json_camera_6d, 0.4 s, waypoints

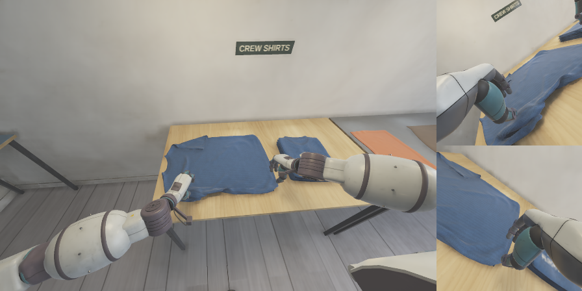R 293 147 738, 0 70 71, -9 -71 70, 45, tips 21 25 153, 30 90 155, 6 91 155. L -140 201 711, 7 35 94, -16 93 -33, 41, tips 21 -27 153, 29 -89 155, 6 -88 154. Base. Head -5 45. Camera 744, 0 -71 -71
{"right": {"position": [0.293, 0.147, 0.738], "rotation": [-0.996, 0.060, -0.062, -0.086, -0.708, 0.701], "gripper": 0.045, "thumb": [0.021, 0.025, 0.153], "index": [0.030, 0.090, 0.155], "middle": [0.006, 0.091, 0.155]}, "left": {"position": [-0.140, 0.201, 0.711], "rotation": [0.984, 0.129, -0.125, -0.164, 0.930, -0.330], "gripper": 0.041, "thumb": [0.021, -0.027, 0.153], "index": [0.029, -0.089, 0.155], "middle": [0.006, -0.088, 0.154]}, "base": [0.000, 0.000, 0.000], "head": [-0.089, 0.786]}

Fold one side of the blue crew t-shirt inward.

{"right": {"position": [0.280, 0.195, 0.755], "rotation": [-0.996, 0.061, -0.064, -0.088, -0.706, 0.702], "gripper": 0.045, "thumb": [0.021, 0.025, 0.153], "index": [0.030, 0.091, 0.155], "middle": [0.006, 0.091, 0.155]}, "left": {"position": [-0.124, 0.234, 0.737], "rotation": [0.984, 0.130, -0.125, -0.165, 0.929, -0.332], "gripper": 0.040, "thumb": [0.021, -0.027, 0.153], "index": [0.029, -0.089, 0.155], "middle": [0.006, -0.088, 0.154]}, "base": [0.000, 0.000, 0.000], "head": [-0.089, 0.785]}
